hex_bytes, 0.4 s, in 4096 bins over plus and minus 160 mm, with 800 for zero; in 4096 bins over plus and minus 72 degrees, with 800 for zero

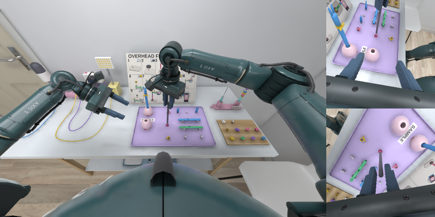R 23 329 346, -1 100 1, -78 -1 63, 18. L -167 333 319, 76 65 1, 0 1 -100, 70. Base. Head 0 46. Camera 491, 0 72 70, 100 0 0

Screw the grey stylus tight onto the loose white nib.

80C7FD7FF80C8072B9D4F8008008008008008005E1800800800800800
